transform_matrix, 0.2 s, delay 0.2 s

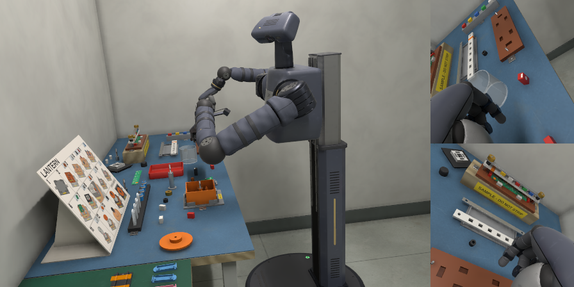R 340 -490 191, 0 0 -100, 98 -17 0, 20, tips 15 23 124, 15 72 125, 6 44 74, -10 40 66, -21 39 59. L 386 -164 96, 5 3 -100, -19 98 2, 20, tips 15 -22 124, 15 -72 125, 6 -43 74, -10 -41 66, -21 -39 59. Base. Camera 432 1473 555, -6 -96 -26, -99 8 -9
right matrix: 0.173 0.985 -0.001 0.340 0.985 -0.173 0.001 -0.490 0.001 -0.001 -1.000 0.191; gripper: 0.020; thumb: 0.015 0.023 0.124; index: 0.015 0.072 0.125; middle: 0.006 0.044 0.074; ring: -0.010 0.040 0.066; little: -0.021 0.039 0.059
left matrix: -0.980 -0.193 0.054 0.386 -0.192 0.981 0.028 -0.164 -0.059 0.018 -0.998 0.096; gripper: 0.020; thumb: 0.015 -0.022 0.124; index: 0.015 -0.072 0.125; middle: 0.006 -0.043 0.074; ring: -0.010 -0.041 0.066; little: -0.021 -0.039 0.059
base: 0.000 0.000 0.000

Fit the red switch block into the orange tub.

right matrix: 0.173 0.985 -0.002 0.340 0.985 -0.173 0.002 -0.490 0.001 -0.002 -1.000 0.192; index: 0.015 0.071 0.125; ring: -0.010 0.041 0.066; little: -0.022 0.039 0.059
left matrix: -0.984 0.174 0.035 0.377 0.174 0.985 -0.001 -0.266 -0.035 0.005 -0.999 0.088; thumb: 0.015 -0.023 0.124; index: 0.015 -0.071 0.125; ring: -0.010 -0.041 0.065
